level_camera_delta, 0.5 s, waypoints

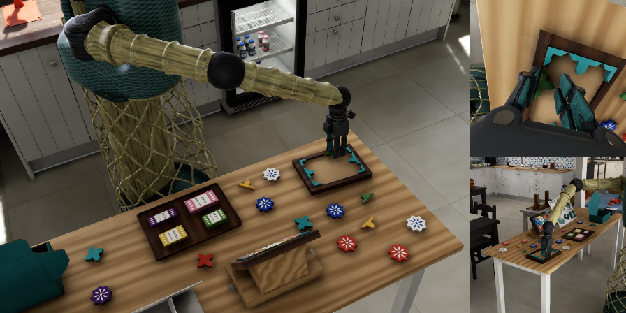R 311 1306 1348, 3 99 -10, 31 -10 -94, 38. Base. Camera 2134, -4 70 71, 100 6 0

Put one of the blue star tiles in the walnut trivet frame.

R427474442503518502542
